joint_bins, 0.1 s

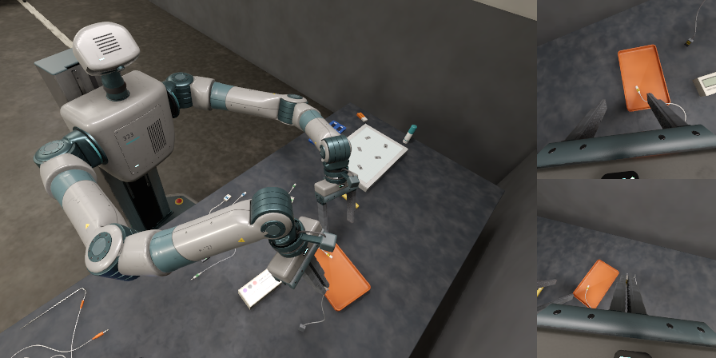R joints 100 17 -64 58 70 -90 -140, 859 -131 254, 50 14 -85, 1 -99 -16, 5. L joints 90 26 -70 73 -105 85 18, 817 139 111, 38 -20 -90, -45 -89 0, 94. Torso joints 569. Camera 851 -417 889, -31 57 -76, 83 55 8

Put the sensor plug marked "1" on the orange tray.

124 124 125 128 125 130 131 1 132 132 130 126 131 132 123 212 128
